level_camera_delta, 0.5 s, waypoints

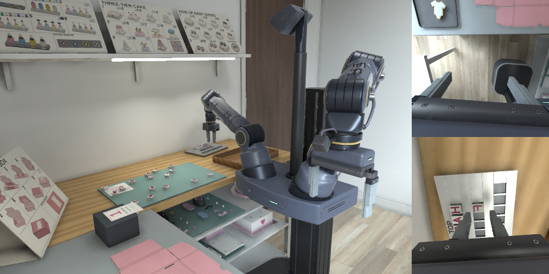R 20 476 1864, 0 100 0, 77 0 -64, 36. L 274 287 564, 0 100 0, -56 0 83, 110. Base. Camera 1339, -1 23 97, 100 4 0

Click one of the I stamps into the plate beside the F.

R485481314501451500500 L500501499500500500500 B500500500
